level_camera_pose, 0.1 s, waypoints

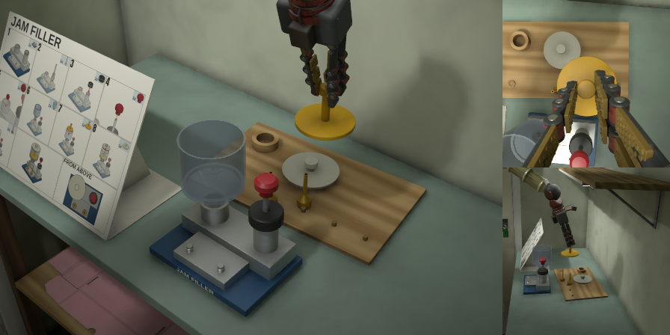R 115 520 871, 19 94 29, 84 -1 -54, 22. Camera 810, 0 62 79, 100 0 0
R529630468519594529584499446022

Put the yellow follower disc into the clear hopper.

R517625463518594528584500446015
